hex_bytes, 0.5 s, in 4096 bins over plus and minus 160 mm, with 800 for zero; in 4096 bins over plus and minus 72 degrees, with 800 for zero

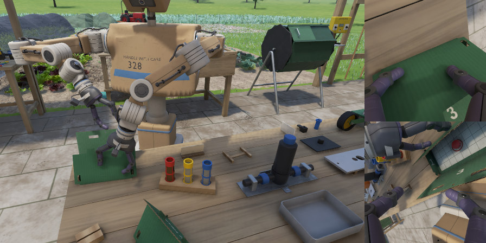R -264 385 726, 59 77 -26, -70 64 32, 68, tips 0 -44 145, 0 41 145. L -242 501 608, -40 92 1, -92 -40 2, 69, tips 0 43 145, 0 -43 145. Base. Camera 553, 1 46 89, 100 -1 0

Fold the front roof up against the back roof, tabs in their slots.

9567749457FF6CA68B73080080080080082180080080080080080080071A80080080080080380F800800800
